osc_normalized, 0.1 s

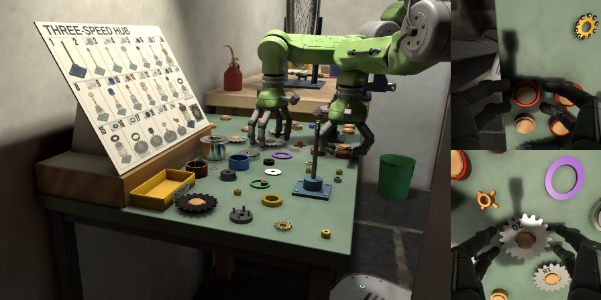R 356 181 821, 0 0 -100, 8 100 0, 90, tips 19 -52 147, 18 53 147, -18 54 147, -18 -53 147. L 153 136 806, 0 0 -100, 93 38 0, 42, tips 18 29 130, 18 -29 130, -18 -29 130, -18 29 130. Base. Camera -244 1046 1111, 64 -71 -30, -74 -67 1

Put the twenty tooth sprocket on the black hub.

[0.000, 0.000, 0.000, 0.000, 0.000, 0.000, -0.28, 0.000, 0.008, 0.000, 0.000, -0.006, 0.000, 0.000, -0.009, 0.000, 0.000, 0.006, 0.000, 0.000, 0.000, 0.000, 0.000, 0.000, 0.000, 0.49, 0.000, -0.006, 0.000, 0.000, 0.009, 0.000, 0.000, 0.006, 0.000, 0.000, -0.006, 0.000, 0.000, 0.000, 0.000]
